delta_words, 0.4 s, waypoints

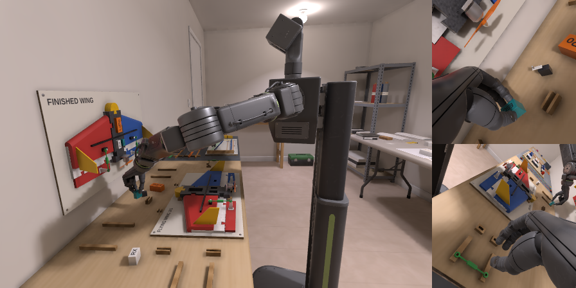R -22 307 1300, 0 100 0, -9 0 -100, 18, tips 13 24 105, 20 54 105, 5 54 105, -9 33 55, -18 33 50. L -315 351 755, -3 100 0, 90 2 -43, 12, tips 13 -26 105, 20 -51 106, 5 -51 106, -8 -35 50, -18 -34 45. Base. Camera 426, -1 23 97, 100 3 0

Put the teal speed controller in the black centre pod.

R right 0 open 1t500499500m500500500r500500500l500500499 L right 126 up 10 away 35 tipaway 1 cw 29 tipleft 5 close 12t500493498i499504499m500504499r500500500l500500500 B500500500
